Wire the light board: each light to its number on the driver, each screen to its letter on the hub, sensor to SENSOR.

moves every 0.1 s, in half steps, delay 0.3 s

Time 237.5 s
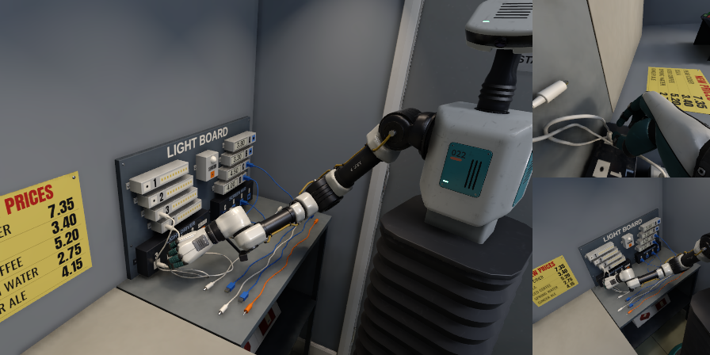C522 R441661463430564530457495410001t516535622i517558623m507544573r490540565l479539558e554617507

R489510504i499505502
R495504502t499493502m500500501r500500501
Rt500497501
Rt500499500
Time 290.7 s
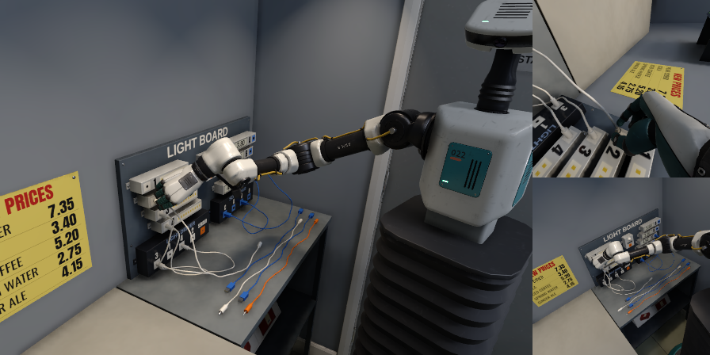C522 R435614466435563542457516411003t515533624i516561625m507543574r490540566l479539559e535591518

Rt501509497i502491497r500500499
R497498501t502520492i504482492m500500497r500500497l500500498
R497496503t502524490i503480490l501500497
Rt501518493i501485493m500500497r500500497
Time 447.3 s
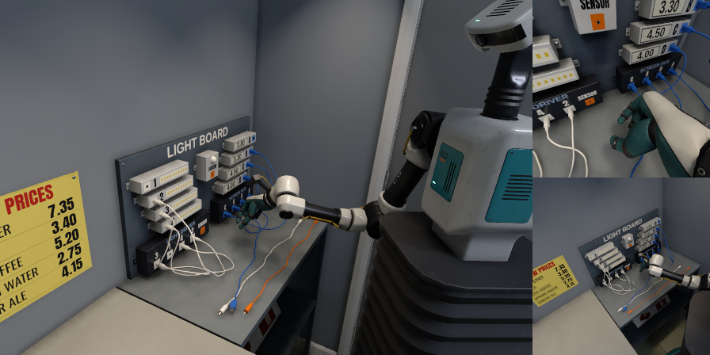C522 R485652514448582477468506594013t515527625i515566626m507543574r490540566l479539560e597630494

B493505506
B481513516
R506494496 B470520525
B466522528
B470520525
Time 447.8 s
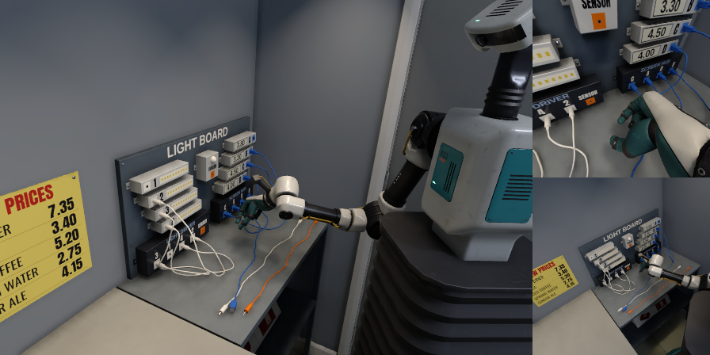C522 R485652513449583477467506594013t515527625i515566626m507543574r490540566l479539560e597630493

B480513516
hold
hold
hold
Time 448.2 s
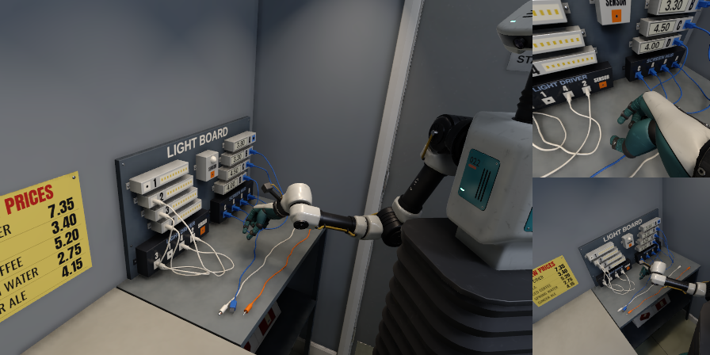C522 R495651495450582474461505592013t515527625i515566626m507543574r490540566l479539560e607630484

hold
R510492493502500501500
hold
hold
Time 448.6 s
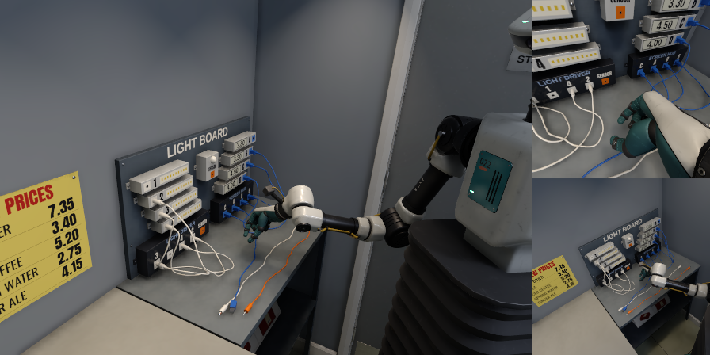C522 R493653494451583473460506591013t515527625i515566626m507543574r490540566l479539560e607630483

hold
hold
R497498501
hold
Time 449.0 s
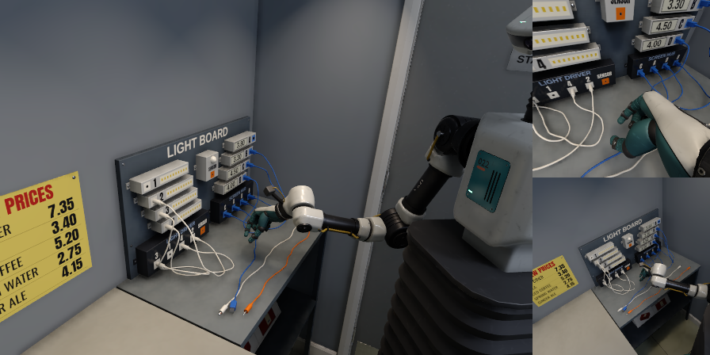C522 R495652493450583473460505591013t515527625i515566626m507543574r490540566l479539560e607630483

R499496487500494500500
R498498466500482500500
R491500441500468500500
R487500422497456501500
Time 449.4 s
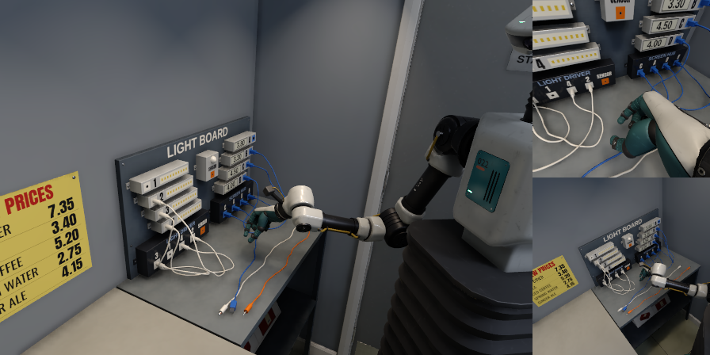C522 R494652494450583473460505591013t515527625i515566626m507543574r490540566l479539560e607630483

R486502408497448501500
R487504402498446504500
R487506402498446504500
R489508403498446504500
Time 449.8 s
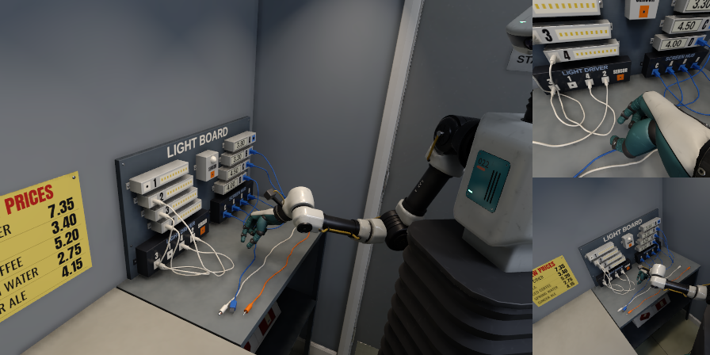C522 R493652484456583464443506582013t515527625i515566626m507543574r490540566l479539560e607631480

R493516409498444504500
R496530421500444504500
R498540436500448504500
R500540452500458504500
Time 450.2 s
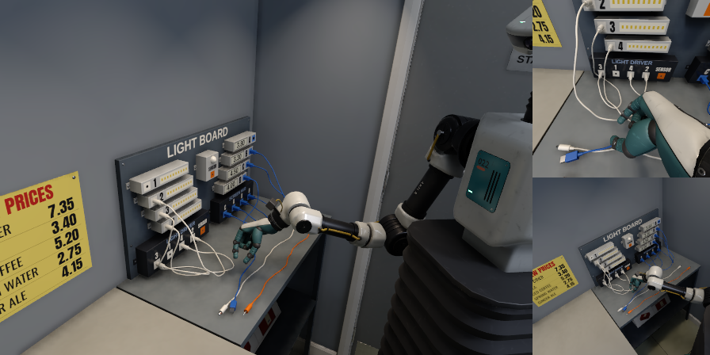C522 R490654464471581450417505556013t515527625i515566626m507543574r490540566l479539560e604631474

R501530470500472504500
R502516486501486503500
hold
hold
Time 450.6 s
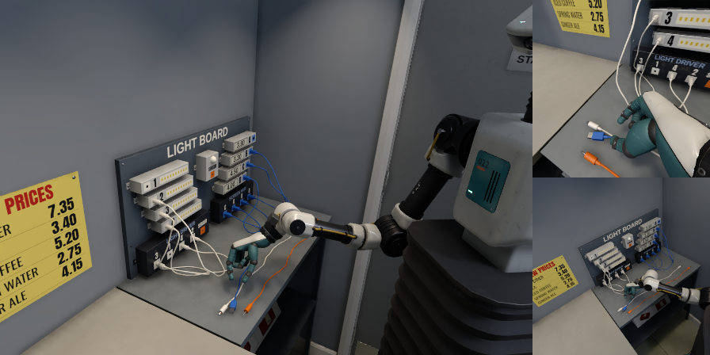C522 R490661451487581442403503525013t515527625i515566626m507543574r490540566l479539560e600630471

hold
hold
hold
R503498499
hold
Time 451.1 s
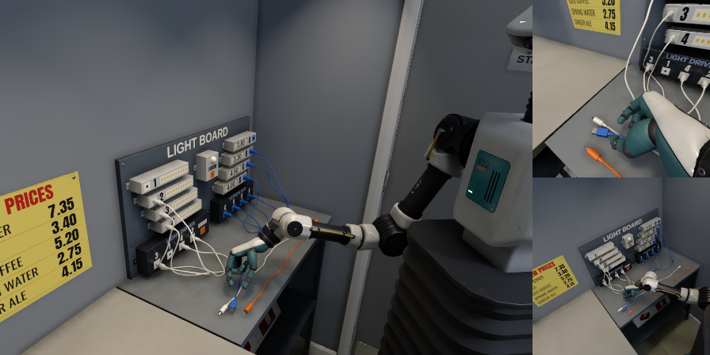C522 R490663449490581442402501519013t515527625i515566626m507543574r490540566l479539560e599630471

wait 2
R500502489
R497508481500498500500
R494518469
R491522465
R494524469501500498500
R496520480
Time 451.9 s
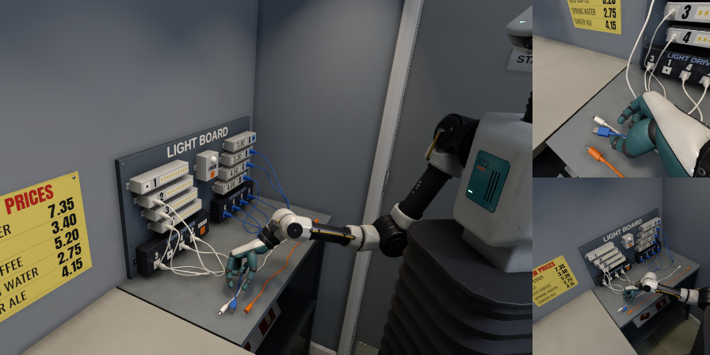C522 R490665448490581442402502519013t515527625i515566626m507543574r490540566l479539560e599630470

R498516490
R500510496
R502504496
hold
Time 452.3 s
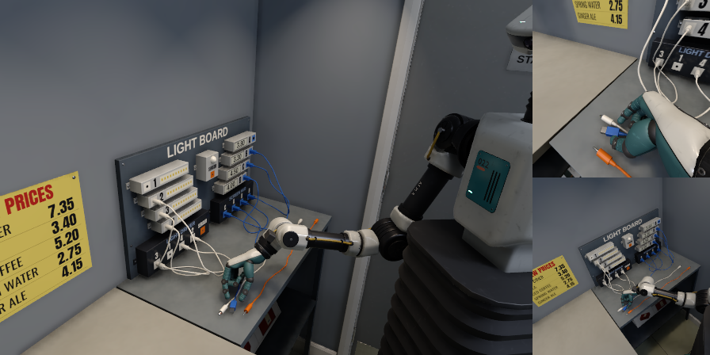C522 R488669442491581442402502518013t515527625i515566626m507543574r490540566l479539560e597630465

hold
hold
Rt500506500i500494500
hold
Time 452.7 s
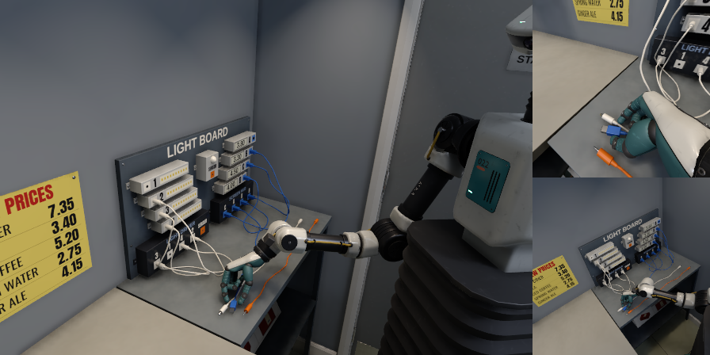C522 R488671442491581442402502518013t515527625i515566626m507543574r490540566l479539560e597630464

Rt500506500i500493500
Rt500506500i501493500
Rt500502499i500497499
Rt501506498i501494498r500500499l500500499
Rt501510496i502490496m500500497r500500497l500500497
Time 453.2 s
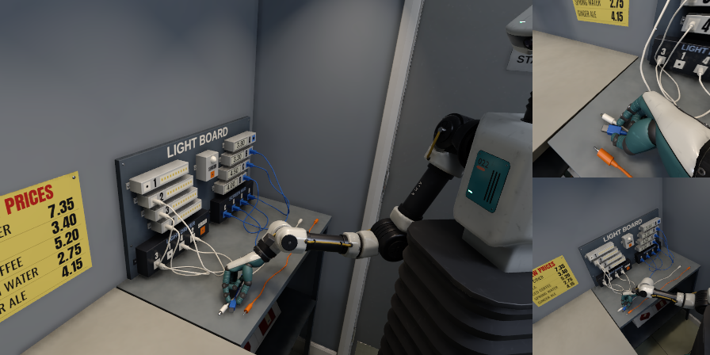C522 R488671442491581442402502518005t515532625i515561626m507543574r490540566l479539560e597630464

Rt501511496i502490496l501500497
Rt500509497i501492497m500500497r500500497
Rt500505499m500500497r500500497l501501498
Rm500500497l500500498
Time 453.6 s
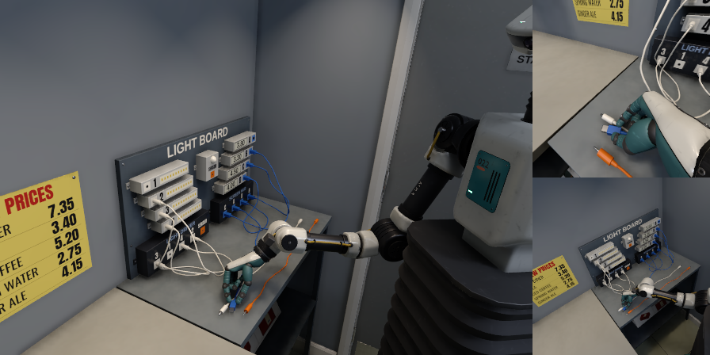C522 R488671442491581442402502518002t515534624i516559626m507543573r490540565l479539558e597630464

Rt500507499i501495499m500500497r500500497l500500498
R506498501500502500500t500508497i501494498m500500497r500500497l500500498
R512498503500506500500t500509497i501492498m500500497l500501498
R520500509500508500500i501492497m500500497r499501497l500501498
